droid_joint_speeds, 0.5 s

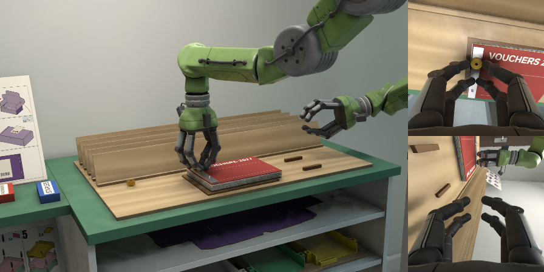R joints 14 -22 46 42 -132 101 33, 445 -37 931, 26 94 -21, 1 22 98, 19, tips 18 -17 147, 18 17 147, -18 17 147, -18 -18 147. L joints 20 -28 65 52 145 108 -137, 414 317 877, 0 0 -100, 11 -99 0, 19, tips 18 17 147, 18 -18 146, -18 -8 146, -18 8 146. Torso joints 847. Base. Camera -649 799 1257, 88 -41 -25, -43 -90 -3

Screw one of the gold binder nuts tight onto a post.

[0.00, 0.00, 0.00, 0.00, 0.00, 0.00, 0.00, 0.85, 0.000, 0.000, 0.000, 0.000, 0.000, 0.000, 0.000, 0.000, 0.000, 0.000, 0.000, 0.000, -0.09, 0.17, -0.28, 0.19, -0.06, 0.12, 2.19, 0.79, 0.000, 0.008, -0.001, 0.000, -0.005, 0.000, 0.000, -0.022, 0.002, 0.000, 0.024, 0.002, 0.000, 0.000, 0.000, 0.000]
